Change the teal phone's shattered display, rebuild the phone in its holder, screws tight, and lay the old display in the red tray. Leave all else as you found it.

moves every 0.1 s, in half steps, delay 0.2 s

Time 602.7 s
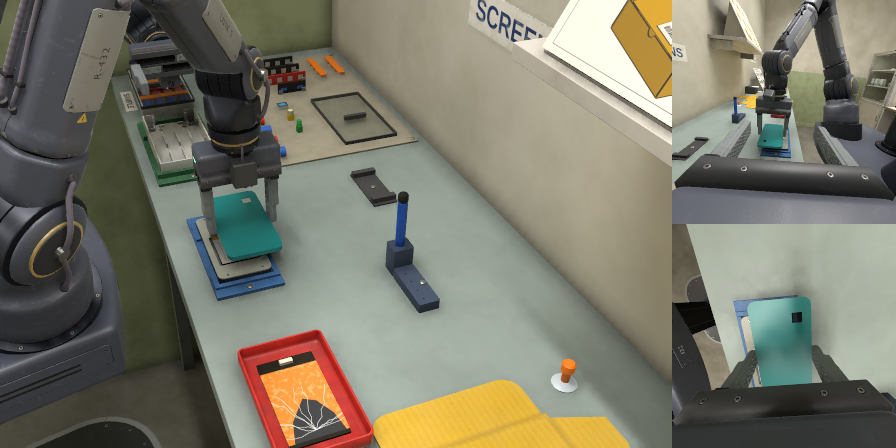C535 R465651459501600500593499537076e450532411 L440618507538500407407500462094e378552548

hold
hold
hold
R497498499
hold
hold
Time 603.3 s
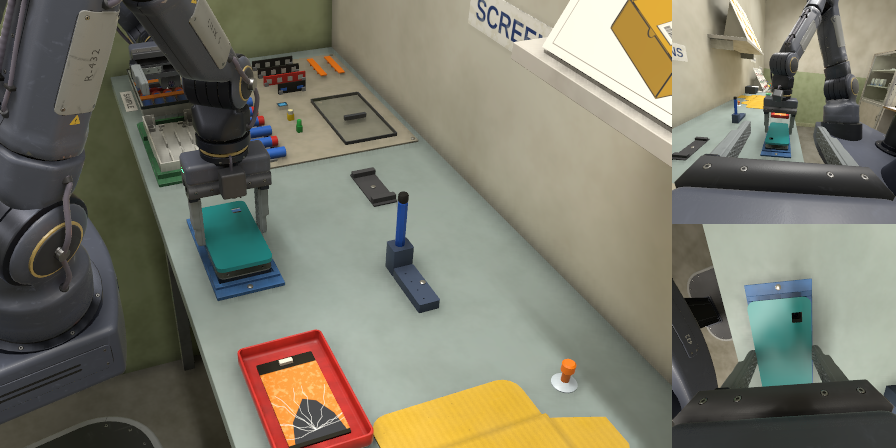C535 R463652456500600500593500537076e449532409 L440618508538500407407500462094e378552548

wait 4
R499508498
R498516501
R498516501
R499512498
R499508498
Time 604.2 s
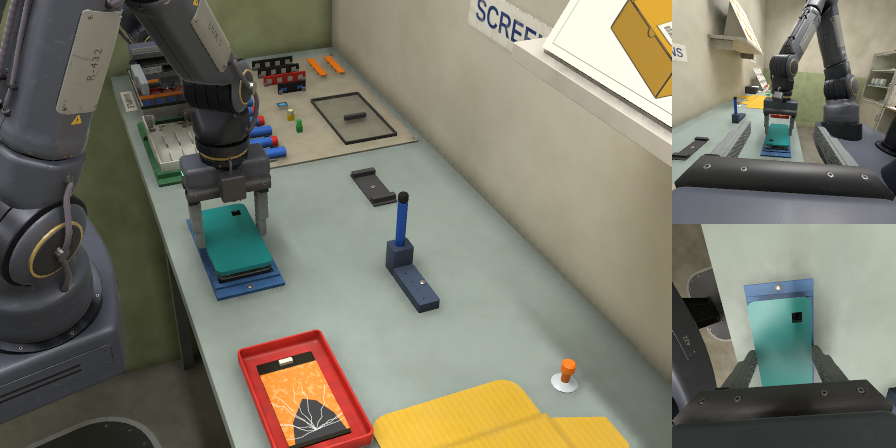C535 R463654456500600499593500537076e451532412 L440618508538500407407500462094e378552548

R499506498
R499506498
R499510498
R499512498
R499516498
hold
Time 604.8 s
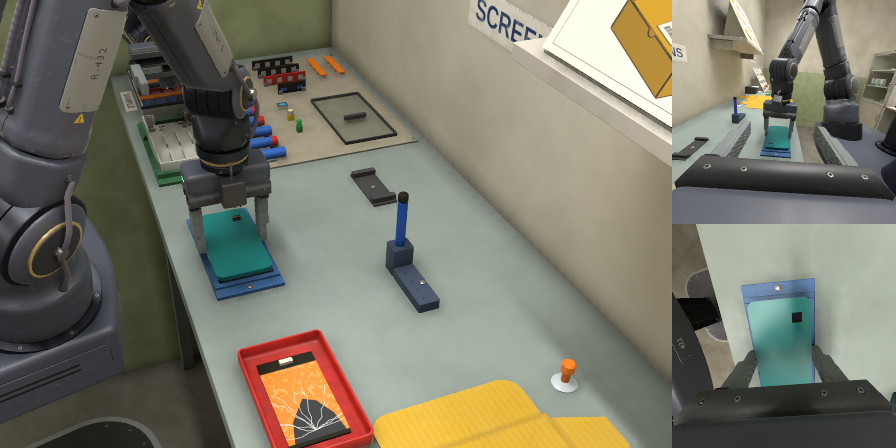C535 R463655456500600500593500537076e451533413 L440618507538500407407500462094e378552548

hold
hold
R499506496
R499500496500502500512
R499498496
R499498496500500500500
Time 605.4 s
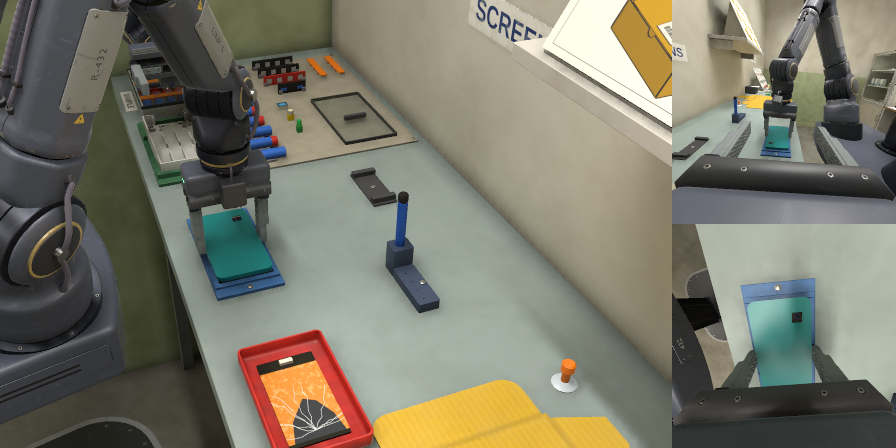C535 R463655456500600500593500536076e451533413 L440618508538500407407500462094e378552548

hold
hold
hold
R499490498
R499480498
R497466499
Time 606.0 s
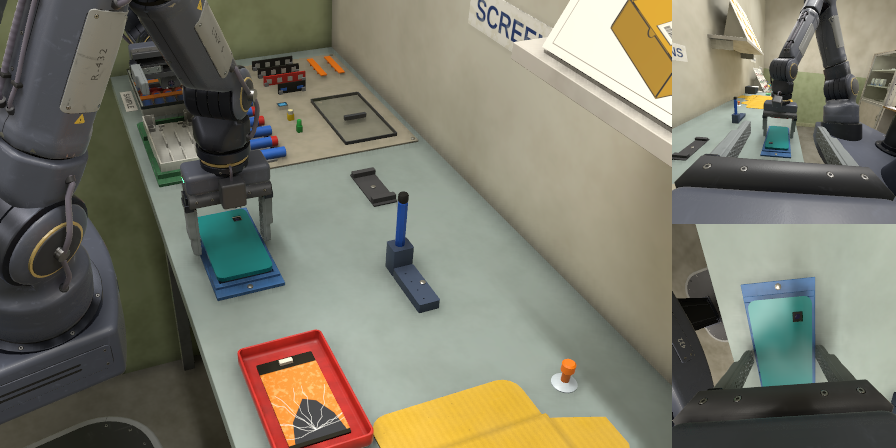C535 R463655456500600500593500536088e451533412 L440618508538500407407500462094e378552547

R499452496
R499434492
R500420487500500500512
R500422478
R501436468500500500522
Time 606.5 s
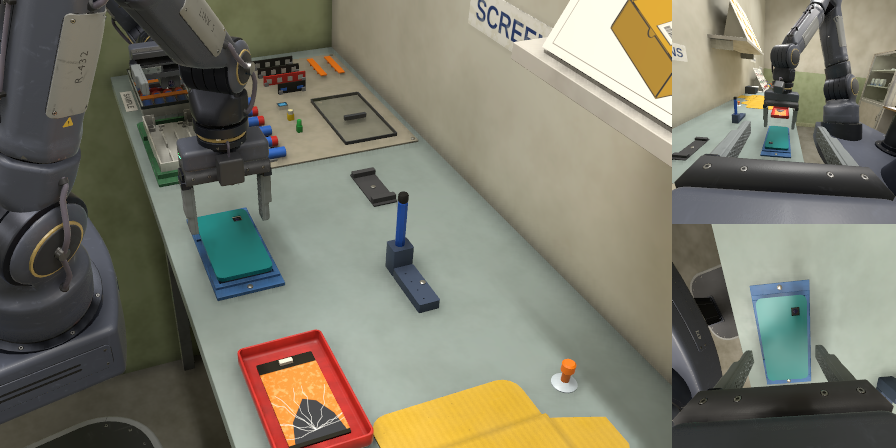C535 R463642455500600500593500536088e443529398 L440618508538500407407500462094e378552548

R501460468
R502486476
R501498487
hold
hold
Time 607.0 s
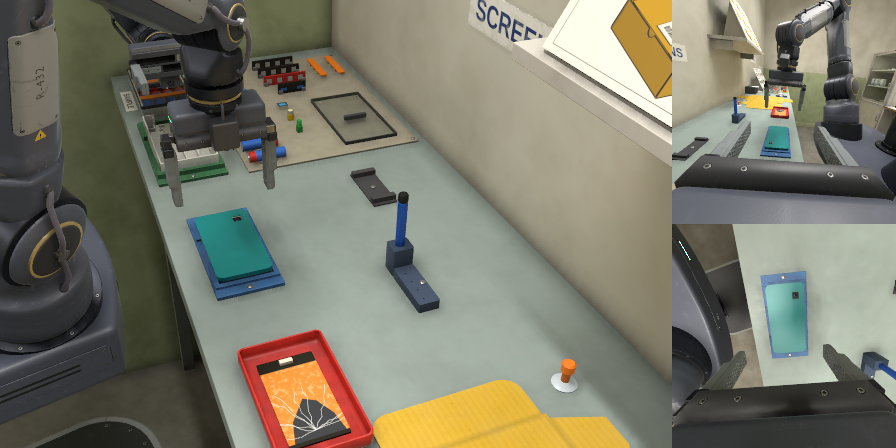C535 R464630448500600500593500536110e437529387 L440618507538500407407500462094e378552548

hold
hold
hold
hold
hold
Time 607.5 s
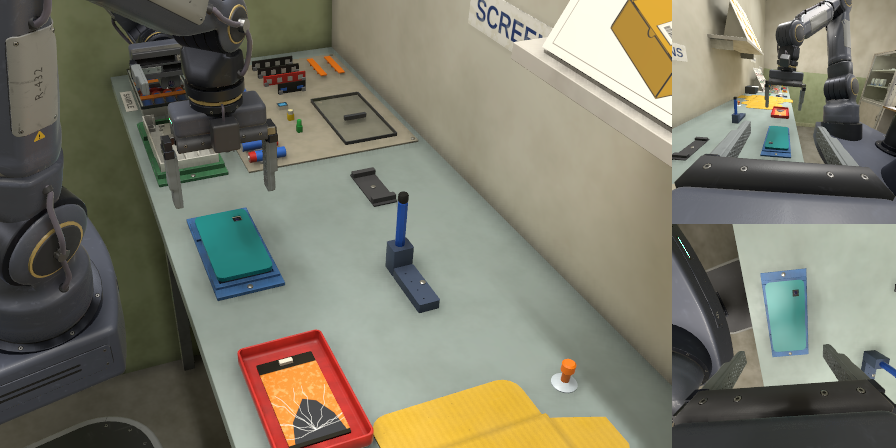C535 R464630448500600500593500536110e437529388 L440618508538500407407500462094e378552548

hold
hold
hold
hold
hold
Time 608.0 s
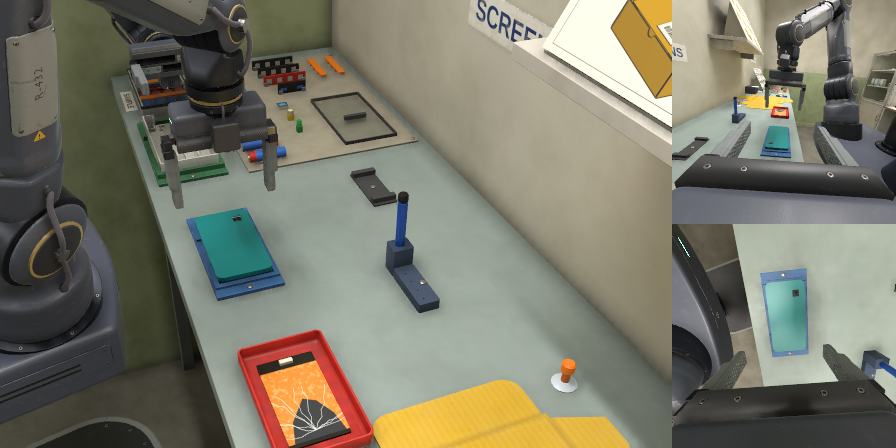C535 R464630448500600500593500536110e437529388 L440618508538500407407500462094e378552548

done
